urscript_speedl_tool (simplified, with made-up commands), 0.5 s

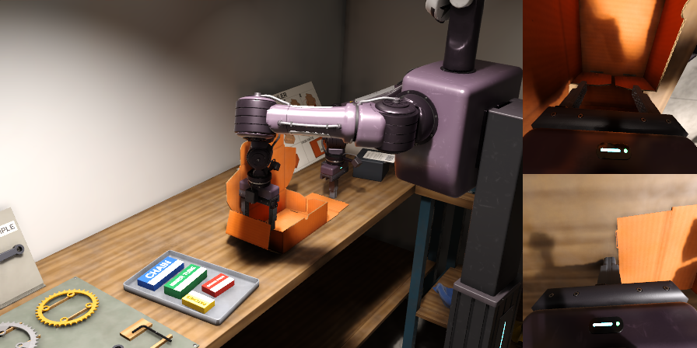R 254 908 1877, 1 100 1, -60 1 -80, 0. L -2 838 1552, -1 100 1, 80 1 -60, 84. Base. Camera 1770, 0 41 91, 100 -1 0

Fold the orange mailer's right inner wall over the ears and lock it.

right: speedl(in_tool([-0.001, 0.014, -0.009, 0.00, 0.00, 0.00]), a=5)
right: rq_move(255)
left: speedl(in_tool([0.001, -0.001, 0.000, 0.00, 0.00, 0.00]), a=5)
left: rq_move(57)
set_base([0.000, 0.000, 0.000])
